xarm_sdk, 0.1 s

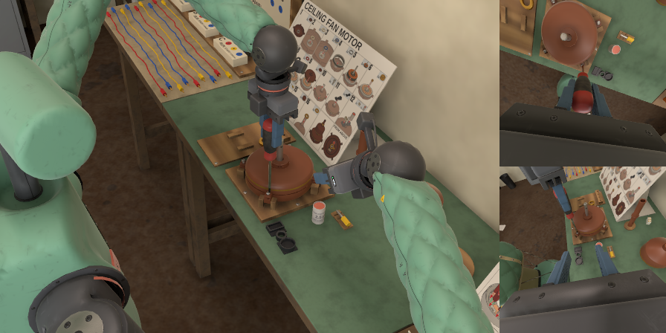R 576 -97 244, 2 77 -64, 100 -2 0, 46. L 548 89 216, 0 1 -100, 12 -99 -1, 29. Camera 59 -757 963, 35 68 -65, 89 -46 -1
right.set_servo_cartesian([575.9, -97.2, 244.3, -179.9, -50.2, 88.6])
right.set_gripper_position(359)
left.set_servo_cartesian([548.4, 88.6, 216.4, -179.2, 0.0, 6.7])
left.set_gripper_position(223)

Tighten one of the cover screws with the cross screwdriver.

right.set_servo_cartesian([575.9, -97.0, 244.1, -179.9, -50.2, 88.7])
left.set_servo_cartesian([548.2, 89.4, 216.3, -179.1, 0.0, 36.2])
left.set_gripper_position(0)
